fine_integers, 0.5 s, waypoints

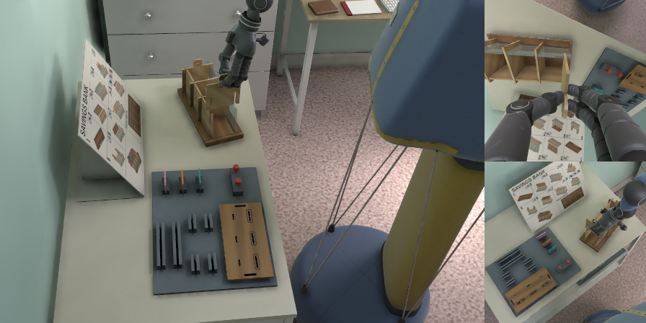R 585 -60 1035, 28 22 -93, -50 87 5, 0, tips 0 -12 175, 15 9 177, -15 9 178. Camera 465 1281 2110, 3 -69 -73, -99 -10 6
58460,-5959,103465,-7067,27049,2051,0,0,-1153,17522,1517,943,17711,-1517,924,17757

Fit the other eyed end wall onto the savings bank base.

58337,-5865,97926,-7214,26964,2401,0,0,1589,15930,1517,-1245,16624,-1517,-1294,16633
